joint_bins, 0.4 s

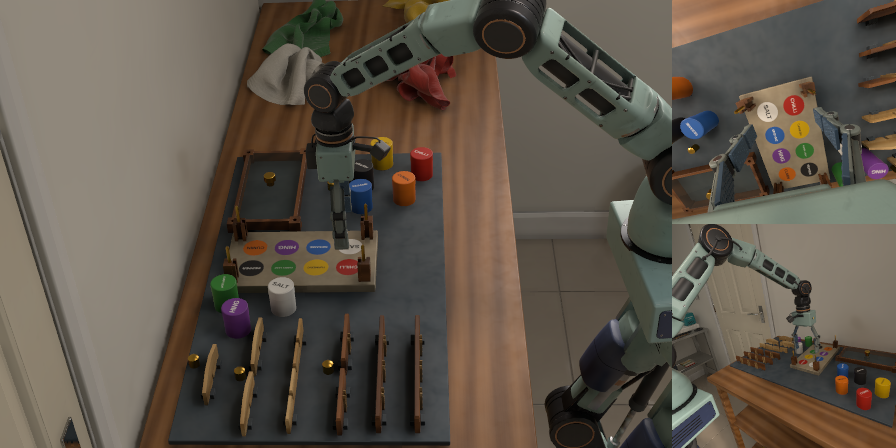R joints 6 42 -20 86 17 55 -26, 555 -187 112, -1 1 -100, 9 100 1, 99. Torso joints 388. Base. Camera 548 1333 1261, 1 -80 -60, -100 4 -7

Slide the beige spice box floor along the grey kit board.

130 133 130 126 129 124 127 183 128 128 128 128
